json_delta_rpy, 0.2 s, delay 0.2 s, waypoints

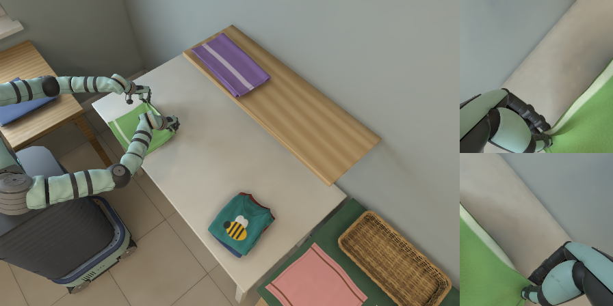R 676 -112 44, 3 0 -100, 100 9 3, 1, tips 12 29 105, 14 43 105, 4 44 105. L 676 116 44, 4 0 -100, -100 0 -4, 1, tips 13 -28 105, 20 -41 105, 3 -42 105. Base. Camera 330 -950 1276, 33 40 -86, 77 -63 0

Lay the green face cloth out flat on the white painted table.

{"right": {"position": {"x": -3.3, "y": 0.2, "z": -15.7}, "rotation": {"roll": -0.2, "pitch": -0.1, "yaw": 0.0}, "grip": 0.00, "thumb": {"thumb_x": 2.8, "thumb_y": 19.7, "thumb_z": -7.4}, "index": {"index_x": 2.2, "index_y": -13.4, "index_z": -5.8}, "middle": {"middle_x": -0.3, "middle_y": -5.0, "middle_z": -2.9}}, "left": {"position": {"x": -3.5, "y": -0.3, "z": -15.6}, "rotation": {"roll": 0.0, "pitch": -0.1, "yaw": 0.0}, "grip": 0.00, "thumb": {"thumb_x": 1.7, "thumb_y": -16.9, "thumb_z": -5.6}, "index": {"index_x": -3.1, "index_y": 9.1, "index_z": -4.2}, "middle": {"middle_x": 0.8, "middle_y": 5.0, "middle_z": -3.0}}, "base": {"forward": 0.2, "left": 0.0, "turn_left": 0.0}}
